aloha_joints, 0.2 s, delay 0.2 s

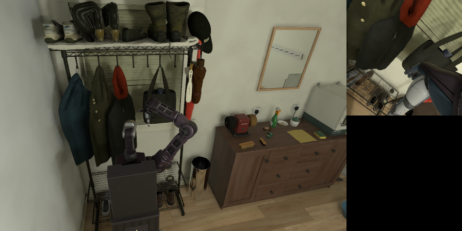R joints 12 144 45 110 -43 80 -131, 296 -134 832, 0 0 -100, 100 0 0, 81, tips 13 -10 103, 18 89 104, 3 90 105, -11 90 102, -24 88 86. Torso joints 579. Camera -880 10 1561, 84 -23 -50, -24 -97 4
[0.214, 2.514, 0.782, 1.921, -0.754, 1.391, -2.295, 1.00, 0.013, -0.010, 0.103, 0.018, 0.089, 0.104, 0.003, 0.090, 0.105, -0.011, 0.090, 0.102, -0.024, 0.088, 0.086, 0.579]

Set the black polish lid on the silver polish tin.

[0.213, 2.518, 0.784, 1.908, -0.750, 1.399, -2.301, 1.00, 0.013, -0.010, 0.103, 0.018, 0.089, 0.104, 0.003, 0.090, 0.105, -0.011, 0.090, 0.102, -0.024, 0.088, 0.086, 0.535]
